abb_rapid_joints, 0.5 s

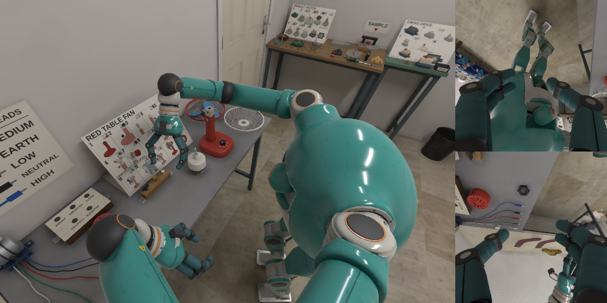R joints 89 49 -37 95 -85 87 71, 525 -35 284, 6 55 -83, -99 12 1, 70, tips 0 -42 146, 12 44 147, -12 45 147. L joints 108 78 -79 101 -45 99 -9, 384 220 258, -50 -24 -83, 51 -86 -6, 46, tips 0 32 145, 12 -31 147, -12 -31 147. Torso joints 432. Base. Camera 318 407 796, 2 -70 -71, -100 -5 2
T_ROB_R: MoveAbsJ [89.3,48.8,-36.7,95.3,-84.6,87.3,70.8], vmax, fine, tool0;
T_ROB_R: g_MoveTo 70.1;
T_ROB_R: Set_thumb [0.0,-42.5,145.5];
T_ROB_R: Set_index [11.5,44.4,146.7];
T_ROB_R: Set_middle [-11.5,45.1,146.9];
T_ROB_L: MoveAbsJ [107.7,78.0,-78.5,100.7,-44.9,98.8,-9.4], vmax, fine, tool0;
T_ROB_L: g_MoveTo 46.0;
T_ROB_L: Set_thumb [0.0,32.2,145.4];
T_ROB_L: Set_index [11.5,-30.7,146.9];
T_ROB_L: Set_middle [-11.5,-31.2,146.9];
Set_torso [432.1];
Set_base [0.0,0.0,0.0];

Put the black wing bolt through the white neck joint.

T_ROB_R: MoveAbsJ [96.4,37.4,-51.7,64.3,-97.5,90.1,66.9], vmax, fine, tool0;
T_ROB_R: g_MoveTo 39.0;
T_ROB_R: Set_thumb [0.0,-29.0,145.6];
T_ROB_R: Set_index [11.5,26.1,146.7];
T_ROB_R: Set_middle [-11.5,27.2,146.9];
T_ROB_L: g_MoveTo 46.5;
T_ROB_L: Set_thumb [0.0,32.7,145.3];
T_ROB_L: Set_index [11.5,-31.2,146.8];
T_ROB_L: Set_middle [-11.5,-31.7,146.8];
